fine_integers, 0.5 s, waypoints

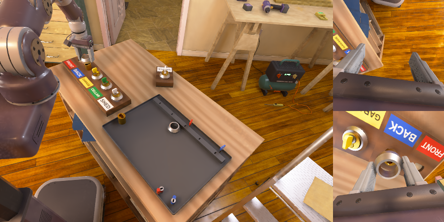R 581 -191 908, -1 -1 -100, 30 95 -1, 56. L 346 59 1100, 0 0 -100, 0 100 0, 94. Base. Camera -358 -466 1555, 64 -13 -76, -11 -99 7
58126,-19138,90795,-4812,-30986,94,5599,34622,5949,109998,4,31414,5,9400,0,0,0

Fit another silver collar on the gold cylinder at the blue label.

58633,-18815,89341,-4815,-31061,47,4533,34576,5926,110008,3,31410,-3,9400,0,1,0
